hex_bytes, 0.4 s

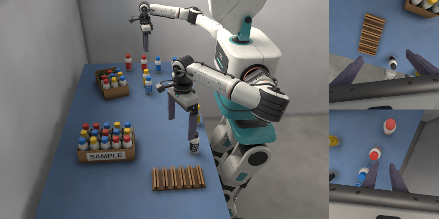R -119 775 1694, -1 100 0, -23 0 97, 33. L 63 706 844, 0 100 0, -50 0 87, 128. Base. Camera 919, 0 60 80, 100 0 0

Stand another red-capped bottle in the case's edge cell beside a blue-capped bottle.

8137F4803800800800BE47FA7F980180080080000080080080A
